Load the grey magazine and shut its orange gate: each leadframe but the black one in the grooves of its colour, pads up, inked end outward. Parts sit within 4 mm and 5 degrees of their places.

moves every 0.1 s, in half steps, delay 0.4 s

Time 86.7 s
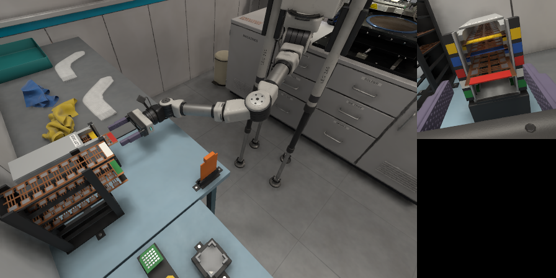C549 R414638374426502433433499575088e544620393

R456500457
R464500467
R477498479
R489500491
hold
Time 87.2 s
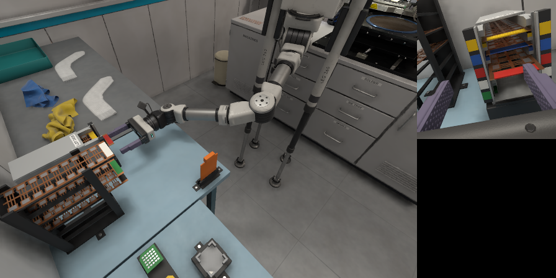C549 R414639364426502433433499575088e545619391

hold
hold
R513500510
R524498519
R535490519e532496477
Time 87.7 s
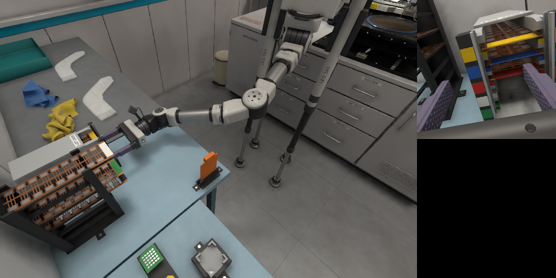C549 R408639359425502433433499575088e540618394

R540480508
R542462485
R542446465
R546432451
R549426446
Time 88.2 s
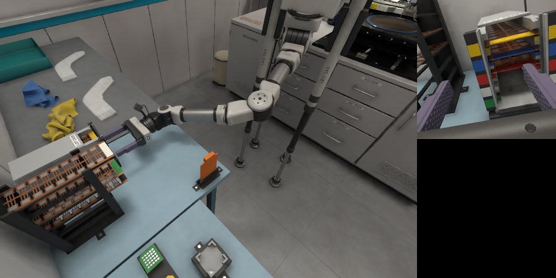C549 R413637362425502433433499575088e544618392

R551422442
R551424442
R550428444
R544432447
R527444448
